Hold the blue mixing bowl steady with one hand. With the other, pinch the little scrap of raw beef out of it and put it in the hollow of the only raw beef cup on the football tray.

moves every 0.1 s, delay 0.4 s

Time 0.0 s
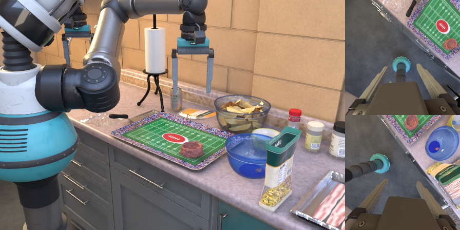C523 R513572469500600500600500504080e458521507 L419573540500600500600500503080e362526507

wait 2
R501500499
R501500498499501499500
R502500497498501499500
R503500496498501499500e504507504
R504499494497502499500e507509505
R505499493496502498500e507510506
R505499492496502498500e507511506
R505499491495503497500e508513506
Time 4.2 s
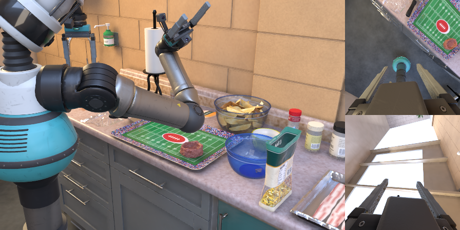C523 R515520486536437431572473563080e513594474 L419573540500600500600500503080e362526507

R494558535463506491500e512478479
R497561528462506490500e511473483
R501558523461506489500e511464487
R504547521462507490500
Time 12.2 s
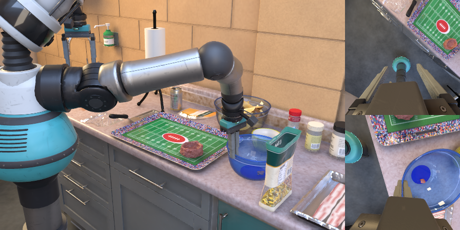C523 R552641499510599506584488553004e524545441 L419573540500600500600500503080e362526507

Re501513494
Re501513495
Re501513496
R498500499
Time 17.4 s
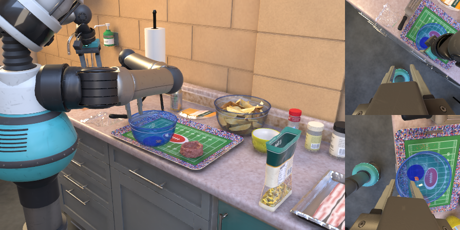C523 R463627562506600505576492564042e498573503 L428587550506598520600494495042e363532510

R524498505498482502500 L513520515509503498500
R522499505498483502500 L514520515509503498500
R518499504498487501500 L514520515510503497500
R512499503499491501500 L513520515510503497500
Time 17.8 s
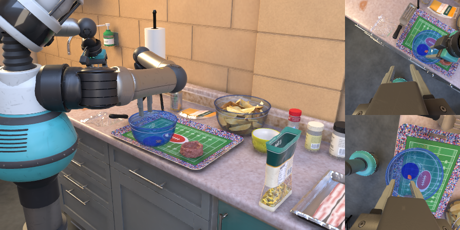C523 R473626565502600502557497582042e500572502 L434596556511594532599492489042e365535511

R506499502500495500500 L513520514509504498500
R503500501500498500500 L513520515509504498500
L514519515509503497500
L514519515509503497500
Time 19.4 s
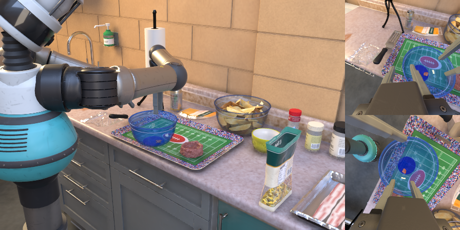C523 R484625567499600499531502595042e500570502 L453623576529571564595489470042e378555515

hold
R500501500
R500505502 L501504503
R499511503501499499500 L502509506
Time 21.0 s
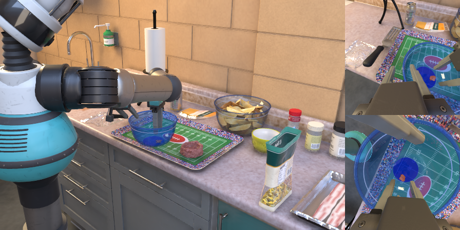C523 R484649569500600500531500595042e496580503 L456639583529571565594490469042e385571513

hold
R500500500 L500500501501500500497
hold
hold
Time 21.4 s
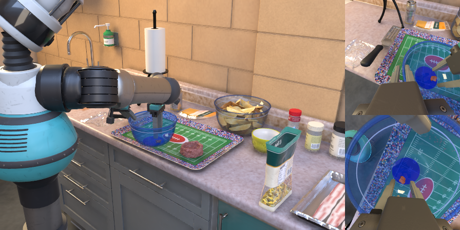C523 R483653569500600500531500595042e495582503 L457640584529570565594489469010e386572512

L499501500500499501506
hold
hold
hold
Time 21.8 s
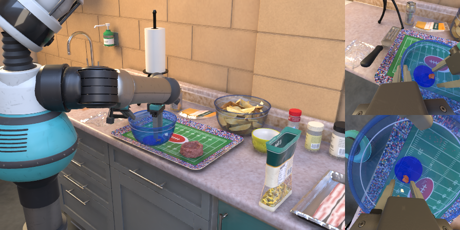C523 R483653569500600500531500595042e495582503 L457640584530570565594489468004e385572513

R500504503500500500490
R500509506
R499513507
R500514506
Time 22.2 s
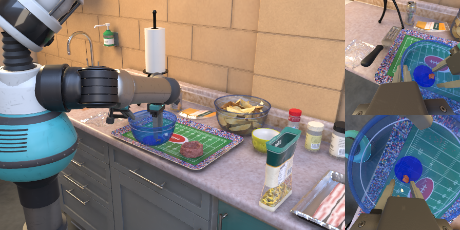C523 R483653569500600500531500595042e495582503 L457640584530570565594489469005e385572513

R500512503
R500509501
R500505501
R500502500
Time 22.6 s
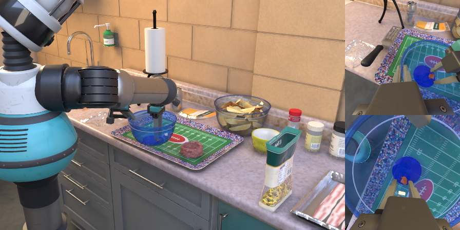C523 R483656571500600500531500595032e492583505 L457640584530570565594489469005e385572513

hold
R500500500500500500480
hold
hold
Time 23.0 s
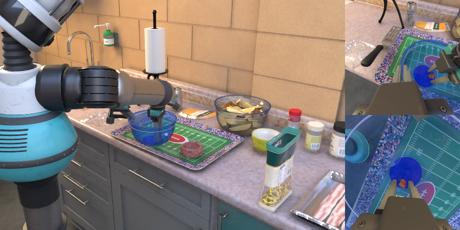C523 R483660572500600500531500595032e489585506 L457640584530570565594489469005e385572513

R500500500
hold
hold
hold
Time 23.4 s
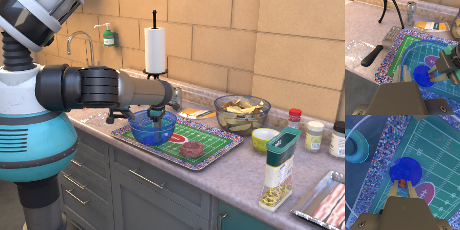C523 R483660572500600500531500595018e489585506 L457640584530570565594489469005e385572513

hold
R500495500
R500488500e506491500
R500474501
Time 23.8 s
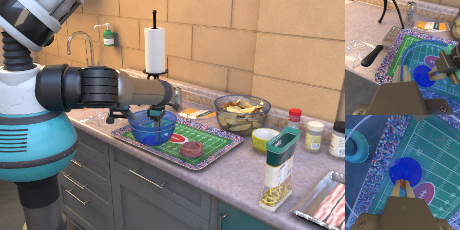C523 R483660572500600500531500595012e489585506 L457640584530570565594489469005e385572513

R501461500
R500452500
R502451498
R511455491
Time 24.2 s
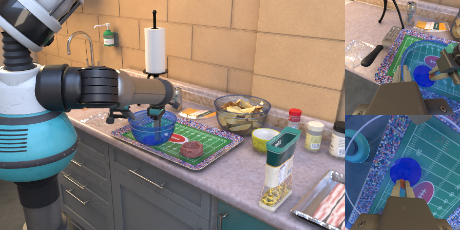C523 R483658572500600500531500595012e490583506 L457640584530570565594489469005e385572513

R522463483
R533479475
R539494470
R540506468
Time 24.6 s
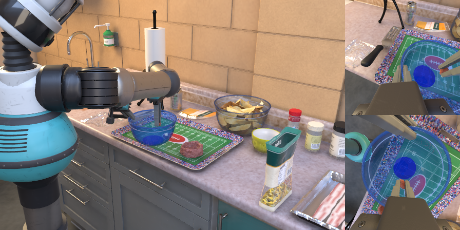C523 R484639572500600500531500595012e496575505 L457640584530570565594489469005e385572513

R537513470
R533519474
R530524477
R527526480e511500481
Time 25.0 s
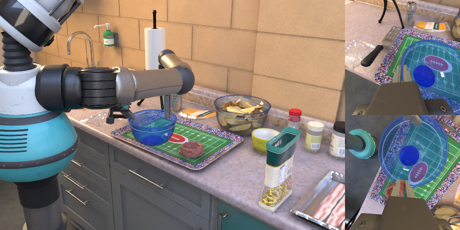C523 R496629562500600500531500595012e507571495 L457640584530570565594489469005e385572513

R523524482
R517518487
R511512491
R506506496
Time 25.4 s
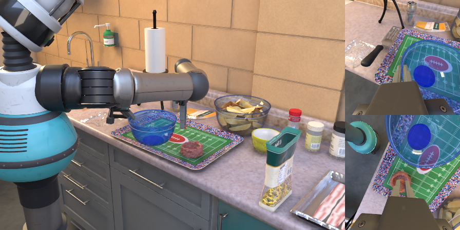C523 R511637551500600500531500595012e516573483 L457640584530570565594489469005e385572513

R503503498
hold
hold
hold
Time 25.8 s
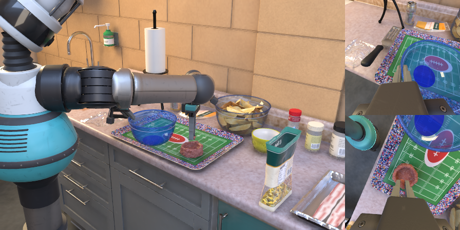C523 R519645545500600500531500595012e519573478 L457640584530570565594489469005e385572513

R498503504
R496506507
R496510508
R497513507
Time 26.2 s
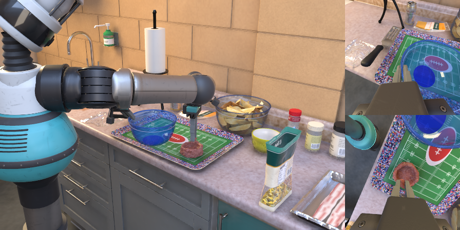C523 R519646544500600500531500595012e519573477 L457640584530570565594489469005e385572513

R498514505
R499513502
R500513500
R500512500
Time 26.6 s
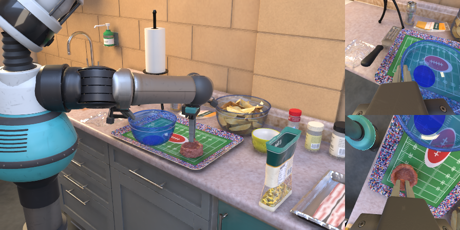C523 R518648546500600500531500595012e517574480 L457640584530570565594489469005e385572513

R501511500500500499500
R501509500
R500505500
hold
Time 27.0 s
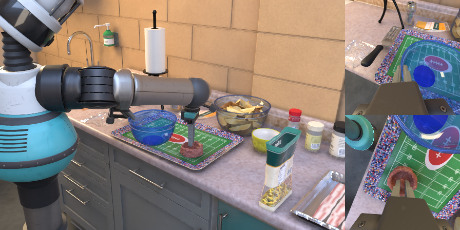C523 R517654548500600500531500595012e516577482 L457640584530570565594489469005e385572513

hold
R500500500500500500514 L500501500500500501537
hold
hold
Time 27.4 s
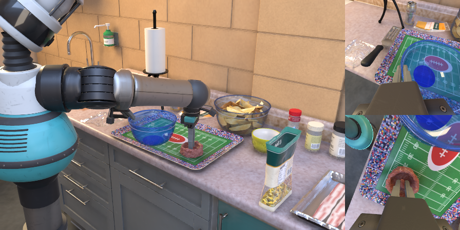C523 R518657548500600500531500595012e515578482 L457640584530570565594489469005e385572513

hold
hold
hold
R500499500 L500498500
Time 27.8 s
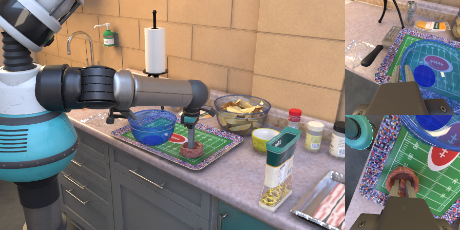C523 R518658548500600500531500595023e515578482 L457640584529570565594489469018e386572512

R500495500 L499493498
R500489500 L498486496
R499481500 L496478492
R498474501500501500516 L493472487
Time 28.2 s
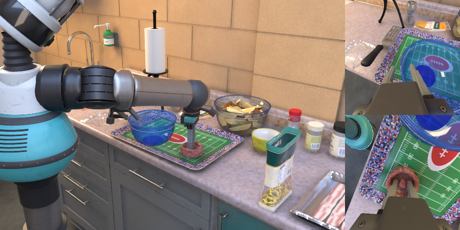C523 R518658548500600500531500595026e515578482 L457640584529570565595490469042e386572512

R494466502500502500500e503495499 L486475476e474472506
R489459503500503500500e503486498 L479481466
R484456503500505500500e503481499 L474488459
R479457505501507500500 L472491456
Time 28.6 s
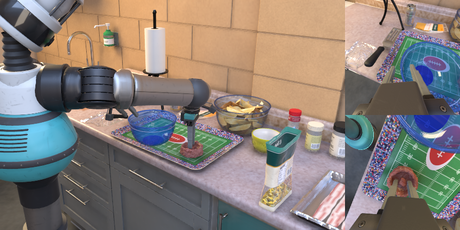C523 R518653548500600500531500595026e516577481 L456635582529570565594490469042e382568514

R470468507501510499500 L470495455
R461477510501513499500 L470493456
R454488512501515499500 L472495458e475490497
R451497512502516499500 L475495462
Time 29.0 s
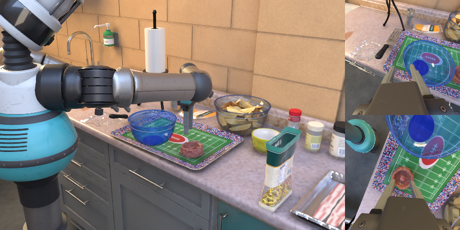C523 R513636549501600501535499594042e517571481 L448625569529570565594490469042e370557516

R451501512502516498500 L481497471
R451502513502516498500 L487498481
R450501513502516499500 L493500490
R451501512502516499500 L497500496
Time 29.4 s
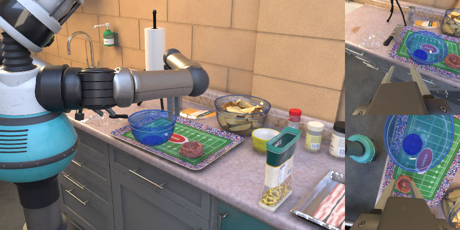C523 R498626553502600502551497586042e515569486 L435622550530570565594489469042e356552516

R454501512502516499500
R459502511502514499500
R469501508501511499500
R480500505501507500500
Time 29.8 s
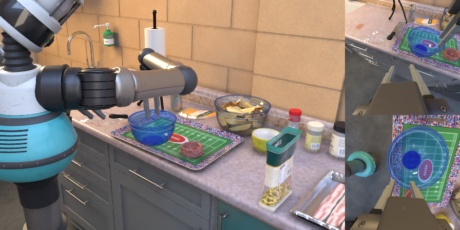C523 R477626558506600504570493571042e507571496 L429621541529570565594489469042e351551515

R490500502501504500500
R496501501
R498501500
hold
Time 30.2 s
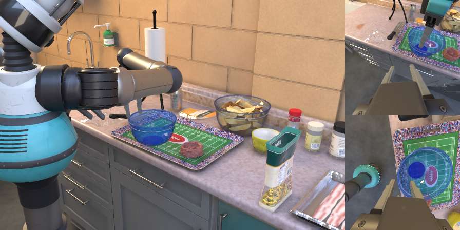C523 R459626562508600505582490556042e496573505 L429621541529570565595489469042e351551515

hold
L500500499
R500501500
R500506500
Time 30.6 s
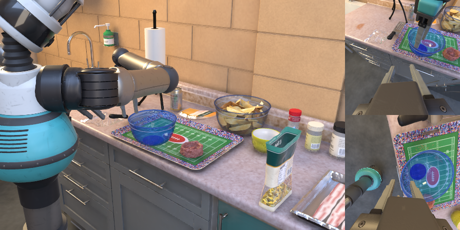C523 R456626563509599506584490553042e494574506 L429621541529570565595489469042e351551515

R499512501
R499518501
R499521501e498505500
R500522501
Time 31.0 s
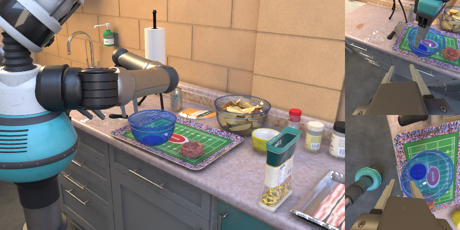C523 R456627563509599506584490553042e494574506 L429621540529570565594489469042e351551515

R501519501500500500460
R501517500499500500460
R500513500500500500460
R500508500500500500468
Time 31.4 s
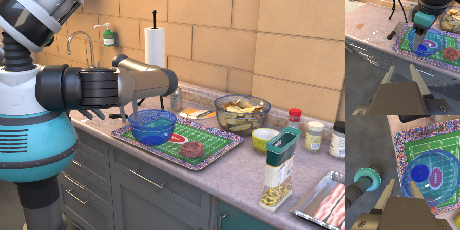C523 R456634563509599506584490553042e493576506 L429621540529570565594489469042e351551515

hold
hold
hold
hold
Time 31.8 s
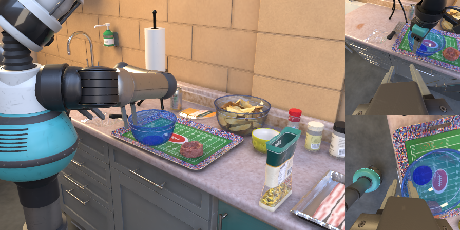C523 R456641563509599505584490553023e492579506 L429621540529570565594489469042e351551515

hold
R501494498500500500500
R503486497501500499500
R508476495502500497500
